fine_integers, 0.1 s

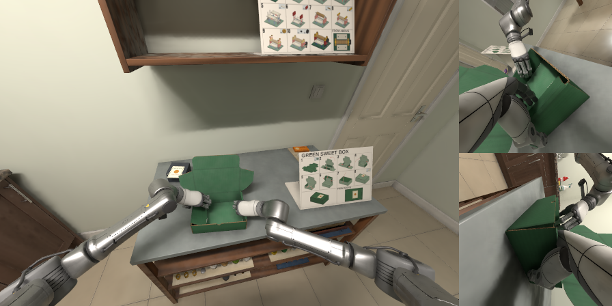R 611 -80 27, 69 6 -72, -4 100 5, 5, tips 17 39 133, 24 60 134, 6 61 134, -11 62 131. L 596 143 60, 34 2 -94, -6 100 0, 68, tips 12 -10 134, 24 -94 135, 6 -95 135, -11 -92 131. Base. Camera 142 -2 716, 81 -2 -59, -3 -100 0
61063,-7975,2662,-169,23831,823,536,1672,3902,13337,2427,5966,13415,650,6149,13393,-1113,6203,13108,59569,14282,5999,-828,27901,115,6787,1200,-1039,13391,2404,-9352,13495,650,-9541,13511,-1118,-9249,13135,0,0,0

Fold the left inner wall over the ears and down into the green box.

60877,-8076,1920,-193,23588,853,53,1769,5288,12841,2345,5417,13203,640,6031,13352,-1111,5987,13026,59566,14090,5306,-845,27922,-14,5805,1199,-1634,13393,2504,-8843,13553,650,-9033,13511,-1118,-8750,13135,-1,6,2
